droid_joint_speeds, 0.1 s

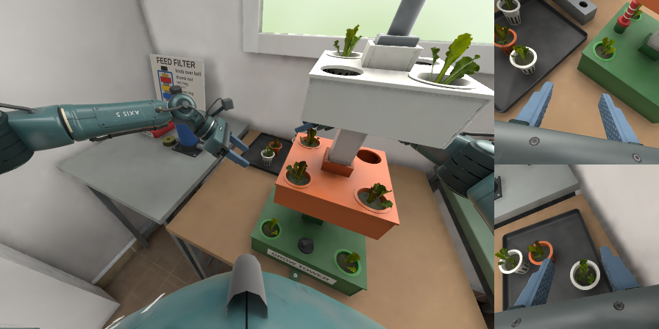R joints 81 35 -78 49 -64 54 -52, 706 -216 127, 46 60 -65, 79 -61 0, 61. L joints 94 34 -101 88 -51 47 -52, 512 8 139, 1 -72 -69, -100 -2 0, 61. Torso joints 261. Base. Head 0 42. Camera 113 0 465, 74 0 -67, 0 -100 0

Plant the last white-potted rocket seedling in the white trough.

[-0.06, -0.09, 0.06, -0.22, 0.08, 0.04, -0.22, 0.44, -0.18, -0.74, 0.09, -1.05, 0.03, 0.06, -0.03, 0.44, 0.000, 0.000, 0.000, 0.00, 0.00, 0.00]
